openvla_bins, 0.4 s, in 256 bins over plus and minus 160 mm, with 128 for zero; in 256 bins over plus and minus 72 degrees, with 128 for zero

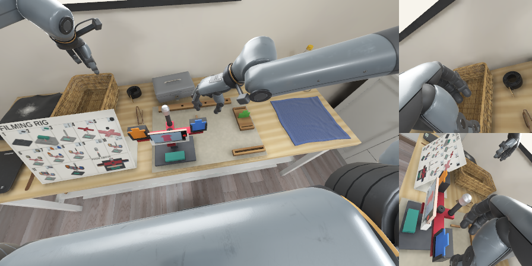R 28 -87 509, -1 50 87, -94 -30 16, 46, tips 17 16 124, 26 78 125, 6 78 125, -13 40 67. L -405 -253 558, 0 53 85, 64 65 -41, 40, tips 17 -18 123, 26 -75 124, 6 -75 125, -13 -40 67. Base. Head -10 58. Camera 700, 0 -53 -85

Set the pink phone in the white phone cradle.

176 130 110 125 109 97 122 128 128 128 128 128 128 128 128 128 128 128 128 128 128 128 128 128 128 106 128 128 128 128 128 128 128 128 128 128 128 128 128 128 128 128 128
